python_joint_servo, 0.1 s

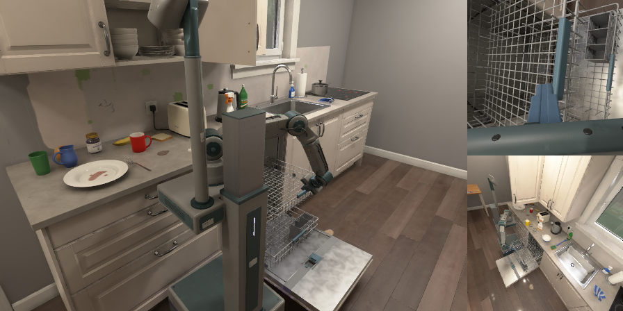R joints 118 75 -1 79 65 54 -88, -55 -562 702, 67 -29 -69, -74 -23 -63, 0. Torso joints 543. Base. Camera -805 620 1508, 69 -60 -40, -66 -75 -1
arm.servo_j([2.052, 1.310, -0.010, 1.384, 1.134, 0.942, -1.540])
arm.gripper.move(0.000)
torso.move(0.543)
base.move(0.000, 0.000, 0.000)

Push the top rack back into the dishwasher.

arm.servo_j([2.063, 1.456, -0.017, 1.182, 1.132, 0.971, -1.472])
